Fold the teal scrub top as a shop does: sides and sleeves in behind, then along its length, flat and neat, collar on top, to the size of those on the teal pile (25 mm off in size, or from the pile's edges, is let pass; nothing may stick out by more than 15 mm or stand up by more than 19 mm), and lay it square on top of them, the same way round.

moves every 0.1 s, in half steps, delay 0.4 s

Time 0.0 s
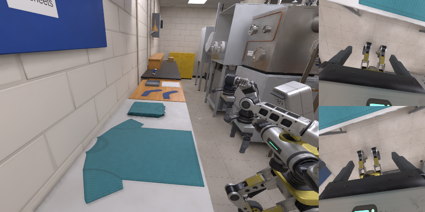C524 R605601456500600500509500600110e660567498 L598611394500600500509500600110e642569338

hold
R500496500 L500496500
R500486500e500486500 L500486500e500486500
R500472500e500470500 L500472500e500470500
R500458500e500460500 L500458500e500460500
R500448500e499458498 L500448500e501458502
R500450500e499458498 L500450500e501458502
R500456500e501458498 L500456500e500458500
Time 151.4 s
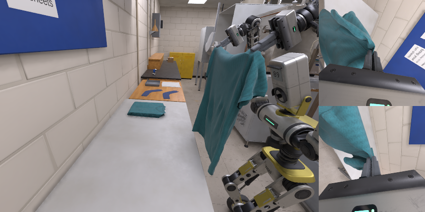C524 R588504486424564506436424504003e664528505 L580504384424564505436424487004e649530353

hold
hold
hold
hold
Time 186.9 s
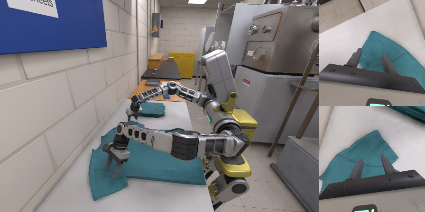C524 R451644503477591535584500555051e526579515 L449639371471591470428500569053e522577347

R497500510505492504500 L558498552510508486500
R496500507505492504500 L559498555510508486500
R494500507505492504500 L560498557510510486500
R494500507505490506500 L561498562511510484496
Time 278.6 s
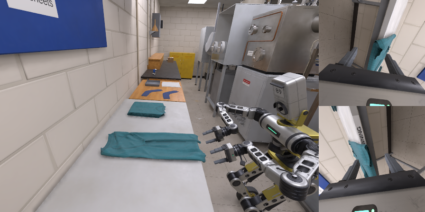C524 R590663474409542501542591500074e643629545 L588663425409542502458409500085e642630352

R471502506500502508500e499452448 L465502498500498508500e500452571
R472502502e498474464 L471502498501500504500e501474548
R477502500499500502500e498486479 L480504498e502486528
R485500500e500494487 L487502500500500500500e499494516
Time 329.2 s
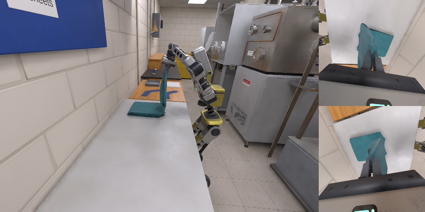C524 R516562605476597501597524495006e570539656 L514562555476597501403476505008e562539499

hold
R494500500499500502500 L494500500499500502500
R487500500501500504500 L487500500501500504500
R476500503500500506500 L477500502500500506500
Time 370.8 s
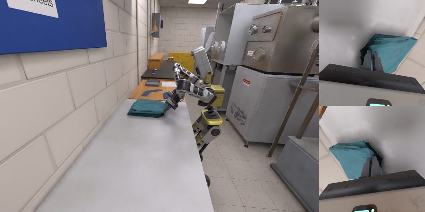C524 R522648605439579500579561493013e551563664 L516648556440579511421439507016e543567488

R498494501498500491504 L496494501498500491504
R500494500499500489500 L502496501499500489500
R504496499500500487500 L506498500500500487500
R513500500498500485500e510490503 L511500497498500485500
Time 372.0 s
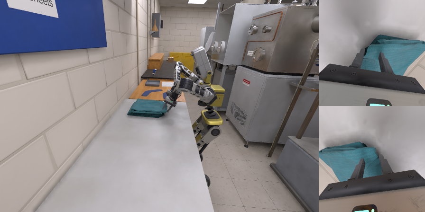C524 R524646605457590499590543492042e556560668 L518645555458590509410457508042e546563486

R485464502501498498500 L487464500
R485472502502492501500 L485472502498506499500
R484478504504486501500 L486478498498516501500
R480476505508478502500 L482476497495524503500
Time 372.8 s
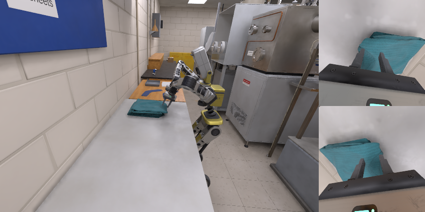C524 R523634605464593497593536497042e561557672 L517634555465593509408464514042e550559483

R460486507510466503500 L462486495493534504500
R456490508510466503500 L459490496491534504500
R456496508510466503500 L459496498491534504500
R454500507510466503500 L454500499493534504500
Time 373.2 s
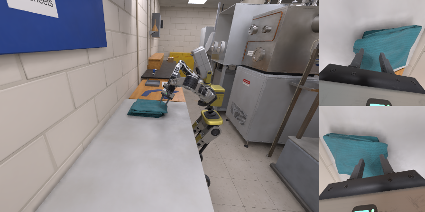C524 R517628607463593494590537521045e563557674 L511628555464593512415462538045e552559481

R450500508510466503500 L451500498492534506500
R445500509510466503500 L447500497490534505500
R443502508510466503500 L444502498491532504500
R443502508508468502500e482512489 L442502498493532504500
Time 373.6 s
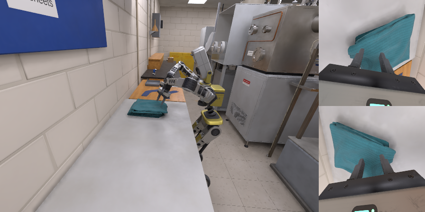C524 R509626608463593492583537543045e561560675 L504626554465593514427464557045e550562481

R446502507508470502503 L445502496493530504503
R450502508508472502500 L447502497493528504500
R452504509508474502500 L450504500494526505500e484512520
R452504507505478504500 L452504499494524505500
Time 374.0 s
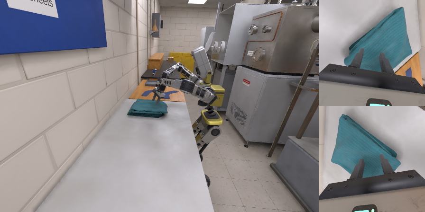C524 R498626610464593489568534565045e558564674 L493626553466593517445466576045e547566482

R455502506505478504500 L453502497495522503500
R457502506506480502500 L454502499495520503500
R458504507506482502500 L458506500495518503500
R461504505504482501500 L461504499495518503500
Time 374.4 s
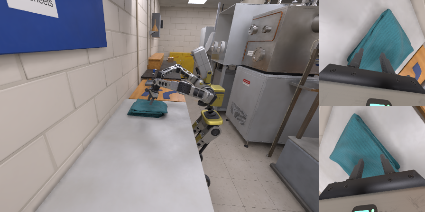C524 R485626612466593487550530581048e553567671 L480626553468593520466469589048e543569486

R463504506504482501500 L461504497495516503500
R465506506505484504500 L463504500497514503500
R465506504503486503500 L465504500497514503500
R468504503504486501500 L467504499495514503500
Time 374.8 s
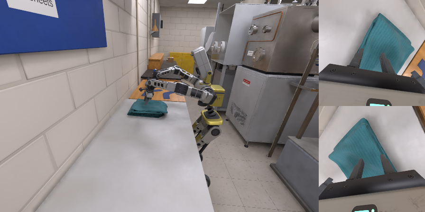C524 R475627613467593485537527589048e549571667 L470627552470593521480472594048e539573491

R468504503504486501500 L467504499496514501500
R469504506504488501500 L469504499498514501500
R472504504504488501500 L469506499498512501500
R472504502504488501500 L471506500497512503500
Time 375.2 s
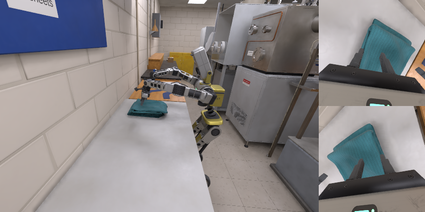C524 R468628615467593484525525593048e546574663 L462628552471593522492475596048e536576497

R474504505504490501500 L473504500497510503500
R478504504502492501500 L479502500498508501500
R485504502501494502500 L485502500498506501500
L492502500
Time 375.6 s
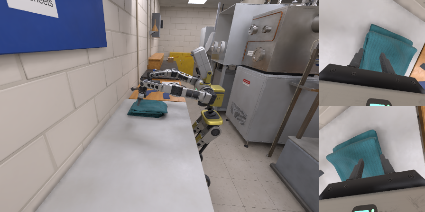C524 R461629615469593483516523596048e542578658 L455629552472593522502477597048e533580503

L496502499500500500500
L500500500
hold
hold
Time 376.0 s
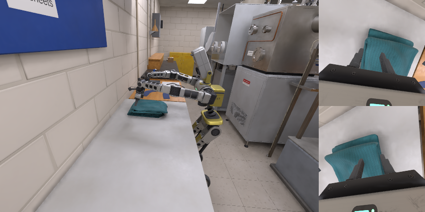C524 R456630616469594483509521597048e540580654 L451630552473594522509479597048e531582509

R498504501 L498504499
R496508505502500499500 L496508499498500501500
R496516507504500499500 L497516497496500501500
R496520507504500499500 L495520496496500501500
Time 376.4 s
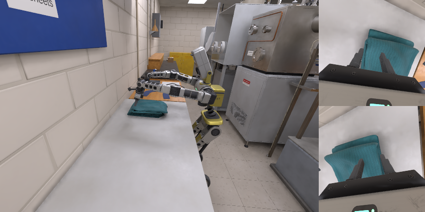C524 R456630616469593483509521597048e540580654 L450630552473594522509479597048e531582510

R494524507504500499500 L495524496496500501500
R493524508504500499500 L493524496496500501500
R493526508504500499500 L495526496496500501500
R494526507504500501500 L495526496496500501500
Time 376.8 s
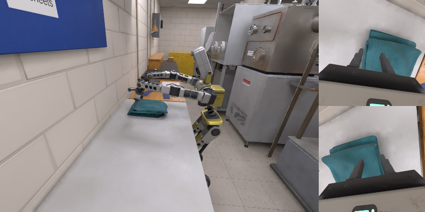C524 R456632617469594485509519598048e539581653 L450632552472594521509481598048e531583510

R494528505504500501500 L494528498
R494528505 L494530500498500499500
R495530503 L496530501
R496526501 L496526499
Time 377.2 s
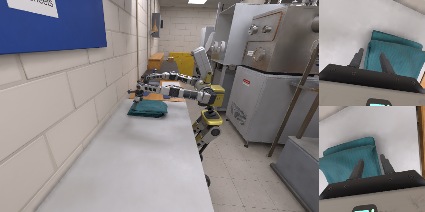C524 R454638619470595488509516598048e538584651 L448638551472594517509484598048e530586512

R498524499 L498524499
R498522499 L496520501
R498518501 L496518501
R498514499 L498516501
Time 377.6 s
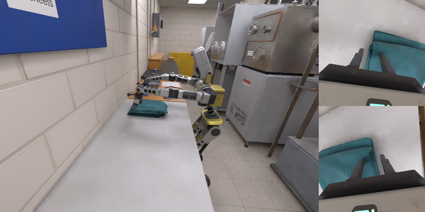C524 R453644620469595489509514599048e538587651 L447644551472595516509486599048e529589514

R498510499 L500510500
R498508499500500500493 L500506500500500500493
L500504500
R499502496498500499488 L499502504502500499486
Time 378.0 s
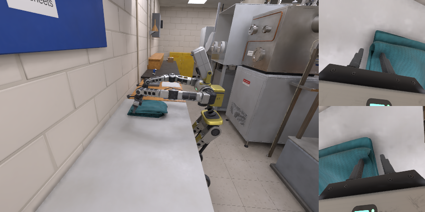C524 R453648620469595489509514599048e537589650 L447648551472595516509486599048e529592515

R499500496496500501500 L500502506504500499500
R500502494494500500493 L500502506506500500479
R500502494492500500500 L502500509506500500500
R498502493492500500493 L500500508508500500481
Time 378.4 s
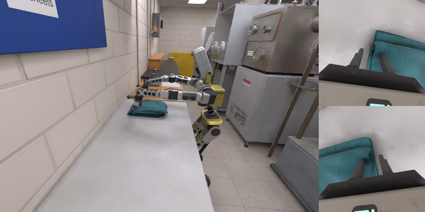C524 R452649619469594489509515598035e537590650 L447649551472595517509485598048e529593515

R498500493491500502500 L500500508511500499500
R500500492489500501490 L500500506511500499490
R500502492487500500490 L502500509513500498490
R498502493487500500495 L502502509515500498495
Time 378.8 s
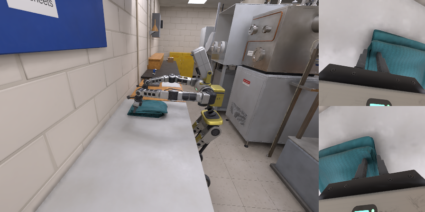C524 R452649618469594484509520598022e537591650 L447649553472594521509481598021e529593515

R498500491491500502500 L500502506
R498500491496500501500 L500500506
hold
hold
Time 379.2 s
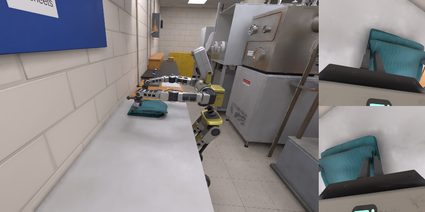C524 R452649616469592476509528596009e537592652 L447649554473592530509472595008e529594513

R499502498500500500496 L498502501500500500496
Re499492496
L499502502
R498502499
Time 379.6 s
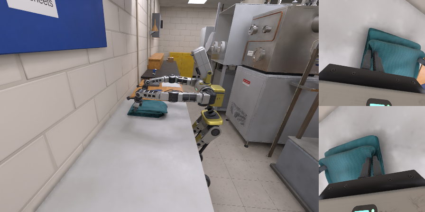C524 R452649615468591473509531595008e538593653 L447649555473591532509469595008e529595512

hold
hold
hold
hold
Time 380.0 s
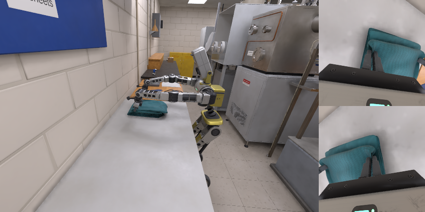C524 R452649615468591473509531595006e538592653 L447649555473591532509469595006e529595513

hold
L499500502
R498500499 L498496501
R498496501501500502500 L498494501501500502500
R496494501501502504500 L496492501501498504500
R489494501500502506500 L490494499501498504500
R485496502500502506500 L485496502500498506500
R482498503500502506500 L484498504500498506500
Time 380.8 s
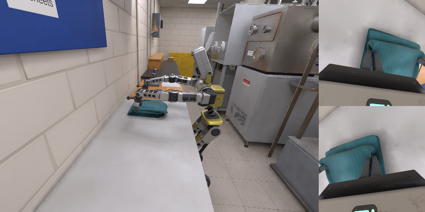C524 R452648615468591473509531595006e538591652 L447648555473591532509469595006e529595513

R482498503500502506500 L482498503500498506500
R482498505502502509500 L482498503502498507500
R482500505502502509500 L480500503502496509500
R482502503500502506500 L483500501
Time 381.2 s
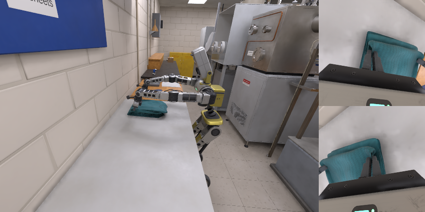C524 R450647615464590474509531595006e538591653 L445647556469590532509469595006e529594512

R485502502501502504500 L485502502501498504500
R485502502501502504500 L487504502501498504500
R487502502501502504500 L487504502501500504500
R491502504499502504500 L489502503501500504500
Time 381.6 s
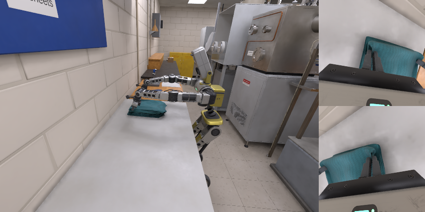C524 R446647616459588475508531595006e537592652 L441647556464588532509469595006e529595514

R493502502
hold
R498502499 L498500499
hold
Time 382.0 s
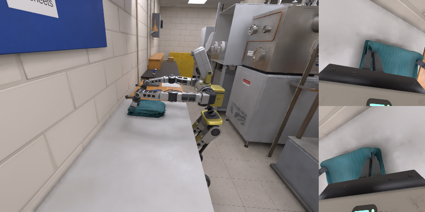C524 R443647616456587476509531595006e537593649 L438647557461586532509469595006e529596518

hold
hold
hold
R499502502502500501510 L498504499498500499510
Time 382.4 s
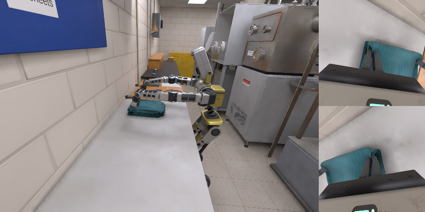C524 R443647617455586476509531595006e536593649 L438647557460586532509469595006e529597519

R501504504504500499520 L499504496496500501520
R500504508508500500500 L500504494491500502500
R499502510513500500508 L498502487487500502508
R500502513515500498500 L498502487485500502500
R502502515513500498500 L498502485487498500500
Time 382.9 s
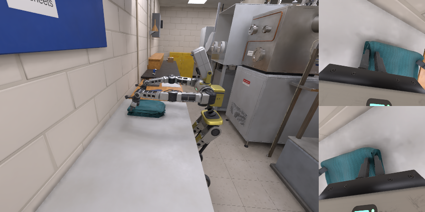C524 R443648617455586477509530595025e536593649 L438648557461586531509470595025e529597520

R503500518511500499500 L499502481490500499500
R503500520 L499502481494500500500
R501502519 L499500483
R501502517502500501503 L499500483
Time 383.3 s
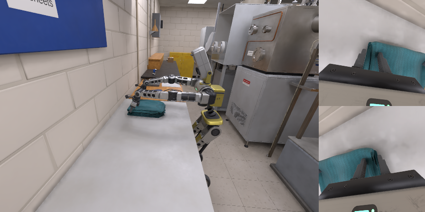C524 R443648619456589485509521597034e536593647 L437648554459588523509479597034e529596520

R502502515 L499500483
R502500515500500500500 L498500485
R501498517 L498500485
R502498515 L498500485
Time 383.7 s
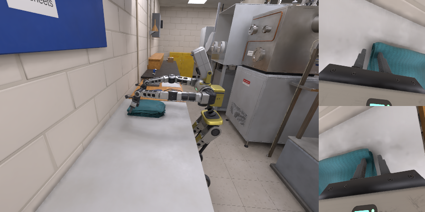C524 R443648623456589488509518598034e536592648 L437648551459589520509482598034e529596519

R500494513 L500496485
R500490513500500500503 L500492485500500500506
R502482515 L498482485
R502476515500500500511 L498474485500500500510
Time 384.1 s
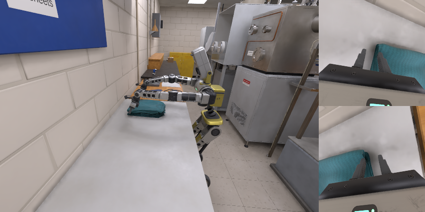C524 R444648627456589488509517598037e537592651 L437648547459589520509482598034e529595517

R500468515 L498466485
R500464513 L500464487
R505470504499502498500 L504470495501498498500
R512476493495506496500 L511476505504494495500
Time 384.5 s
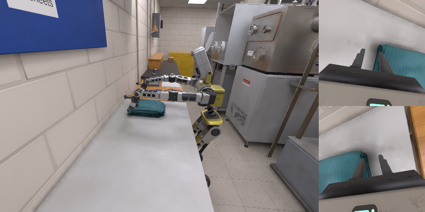C524 R444645630456589488509517598050e538591653 L436645544459589520509482598050e529595515

R520472483492512493500 L521472512507488492500
R525462480488516490496 L527464516509484490497e506464479
R530454475485516487500 L532456518512482489500
R533454474483518487500 L536454519513480485497
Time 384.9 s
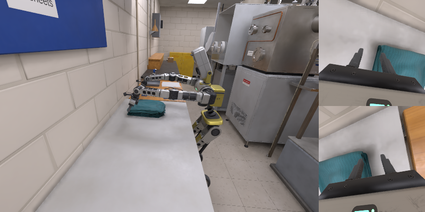C524 R445639631457590488510518598050e538587654 L437639542460589520508482598050e529591514

R535456479483522487500 L539454518513478483500
R536456485481524486496 L539454518515476484500
R536458490480524484500 L538456513515476484500
R538460492480524484497 L538458511516476482495
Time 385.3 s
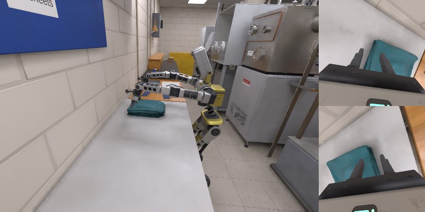C524 R449632627461591485521525595046e540582656 L442632545463591521496476597047e530584510

R537462494482522484500 L536462511516476482500
R537464496482522484500 L536462513516476482500
R533466493480524484500 L536464513515476484500
R533468495480524484495 L535464510515476484495
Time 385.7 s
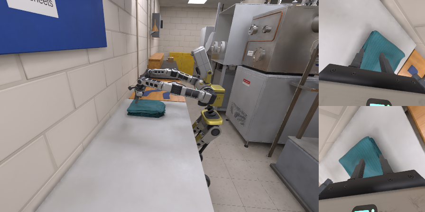C524 R458621623469592477542535584039e543577659 L451621549471592526473466590039e532578506

R533468495482524484500 L535464510516476482500
R532468497481524486497 L533466510516476482497
R533470495479522486500 L533468510515476484500
R533470495480522484497e519486520 L533470508515476484497
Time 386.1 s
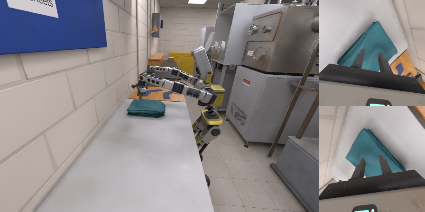C524 R466614622475592469560540569034e546574664 L459613551478592532453461579034e535574502

R530472496482524484500 L533470508516476482500
R530472496482524484497 L531472507516476482497
R530476498480524484500 L529474506514476481500
R530476498480522484496 L529474506515476484497
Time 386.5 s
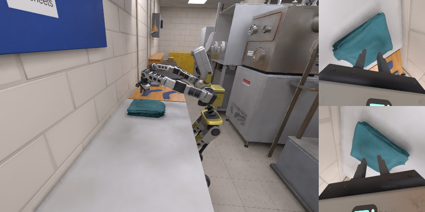C524 R473607621478589460575542551028e550572669 L466606553483590539435460564028e537571498

R528476498481522486500 L530474505515476484500
R528478498481524486497 L528476504515476484496
R527480500482524484500 L528476504516476482500
R527482502482522484497 L526478503515476484497e520490475
